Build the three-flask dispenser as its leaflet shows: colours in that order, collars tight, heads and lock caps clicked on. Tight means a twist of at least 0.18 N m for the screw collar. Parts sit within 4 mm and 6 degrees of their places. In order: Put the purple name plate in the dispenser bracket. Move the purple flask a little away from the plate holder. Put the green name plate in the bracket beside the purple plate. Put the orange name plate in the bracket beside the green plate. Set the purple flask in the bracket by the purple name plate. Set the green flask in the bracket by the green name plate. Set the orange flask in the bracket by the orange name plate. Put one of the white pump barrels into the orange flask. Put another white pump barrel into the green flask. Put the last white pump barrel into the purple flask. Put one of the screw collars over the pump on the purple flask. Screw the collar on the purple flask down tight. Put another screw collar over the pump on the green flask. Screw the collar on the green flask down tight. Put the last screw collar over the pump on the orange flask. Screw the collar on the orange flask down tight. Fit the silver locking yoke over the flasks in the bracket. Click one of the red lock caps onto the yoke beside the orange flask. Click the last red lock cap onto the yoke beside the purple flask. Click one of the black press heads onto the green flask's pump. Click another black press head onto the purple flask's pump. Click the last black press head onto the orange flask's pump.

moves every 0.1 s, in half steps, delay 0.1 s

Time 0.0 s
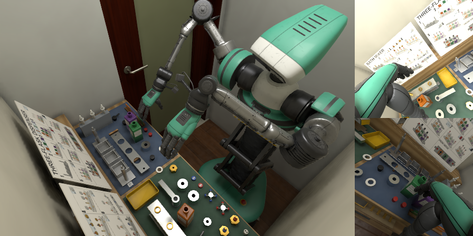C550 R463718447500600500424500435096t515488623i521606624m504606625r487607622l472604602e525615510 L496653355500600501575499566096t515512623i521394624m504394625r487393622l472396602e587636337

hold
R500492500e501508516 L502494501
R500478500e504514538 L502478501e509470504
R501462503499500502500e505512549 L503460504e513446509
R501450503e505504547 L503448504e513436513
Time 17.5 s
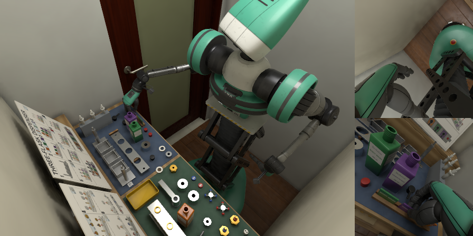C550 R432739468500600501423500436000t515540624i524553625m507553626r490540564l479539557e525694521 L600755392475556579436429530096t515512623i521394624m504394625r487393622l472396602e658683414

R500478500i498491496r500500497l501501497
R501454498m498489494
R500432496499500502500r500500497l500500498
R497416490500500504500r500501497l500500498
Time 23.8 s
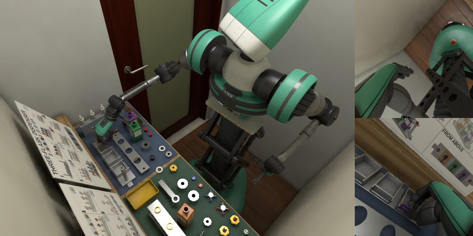C550 R407734414498600499426498432007t515535624i524558625m506557626r490543557l478542551e479690497 L600755392475556579436429530096t515512623i521394624m504394625r487393622l472396602e658683414

R516444519501500498500t500489500i500511500m500511499r500498505l501498505
R532440535t500484500i500516500m500516499l500499503
R543436550t500482500i500518500m501517500r500500503l500500502
R548438559503498499500t500481500i500518500m501518500r500500502l500500502
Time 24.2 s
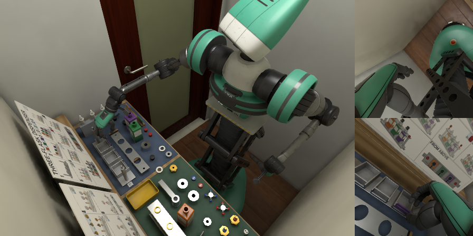C550 R411722419498600499426498433034t515523625i524571625m506571625r490540562l478539555e480685506 L600755392475556579436429530096t515512623i521394624m504394625r487393622l472396602e658683414

R552442560t500487500r500500502
R555448563m500507500r500500502l501500502
R556456566501498496500r500500502l501500502
R557474564i500501500r500500502
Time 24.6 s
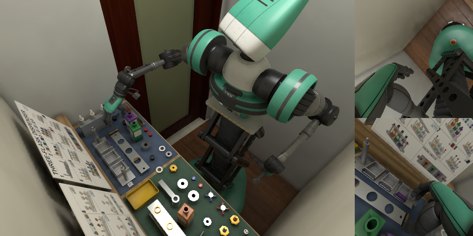C550 R423710433498600499427498432064t515507625i524586625m506586625r490540564l479539558e489681519 L600755392475556579436429530096t515512623i521394624m504394625r487393622l472396602e658683414

R552494560r500500502l500500502
R534516545l500500501
R519528524
R507522509
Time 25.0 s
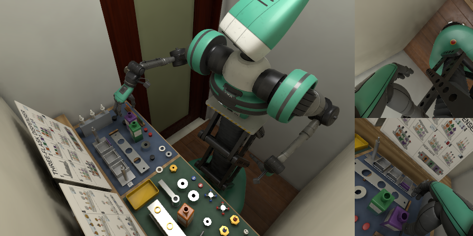C550 R432710443499600499427499432065t515507625i524587625m506586625r490540566l479539560e501685523 L601755392475556579436429530096t515512623i521394624m504394625r487393622l472396602e658683414

R501508503503500499500
hold
hold
hold
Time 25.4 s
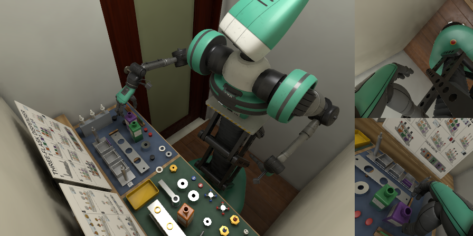C550 R433711444500600501427500432065t515507625i524587625m506586625r490540566l479539560e502685524 L600755392475556579436429530096t515512623i521394624m504394625r487393622l472396602e658683414

R500518500
R498538499500502500500
R497550501
R499550502t500502500i500497500m500497500
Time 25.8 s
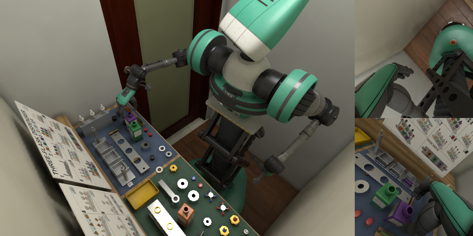C550 R432717444500600501427501432065t515507625i524587625m506586625r490540566l479539560e504686523 L600755392475556579436429530096t515512623i521394624m504394625r487393622l472396602e658683414

R499546502t500504500i500495500m500495500
R499538502500502500500t500504500i500495500m500495500
R500522500t500504500i500495500m500495500
Rt500504500i500495500m500495500
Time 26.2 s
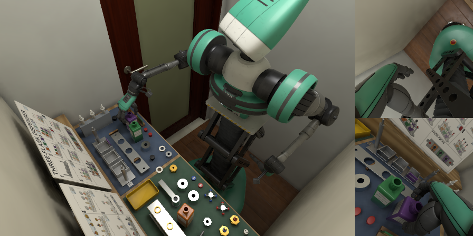C550 R432726445500600501426501433057t515510625i524582625m506582625r490540566l479539560e506688523 L600755392475556579436429530096t515512623i521394624m504394625r487393622l472396602e658683414

Rt500504500i500495500m500495500
Rt500504500i500495500m500495500
Rt500504500i500495500m500495500
Rt500499500i500495500m500499500
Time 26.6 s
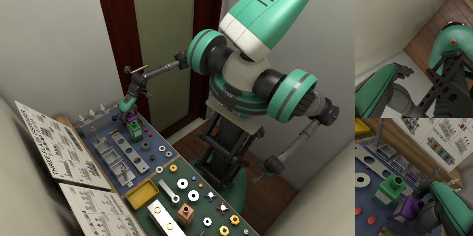C550 R432726444500600501426501433048t515513625i524576625m506576626r490540566l479539560e506688523 L600755392475556579436429530096t515512623i521394624m504394625r487393622l472396602e658683414

Rt500505499i500499500m500498499
Rt501514498i499496499m500495498r500500497l500501498
R500496500t502523496i499493498m500491497l501500497
R497484497t502522496i499490498m500490497r500500497l501501497
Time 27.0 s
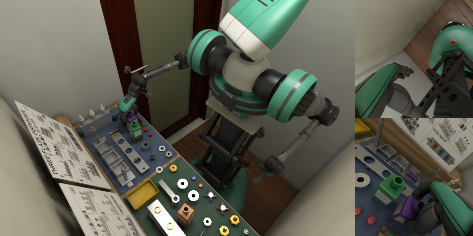C550 R432726444500600501426501433046t515515624i523575625m506575625r490540565l478539558e506688523 L600755392475556579436429530096t515512623i521394624m504394625r487393622l472396602e658683414

R492474493t501522496i499488498m499488497r500500497l501501498
R480478484r500500497l501500498
R471488476r500500497l500500498
R475504480i499489498r500500497l500500498
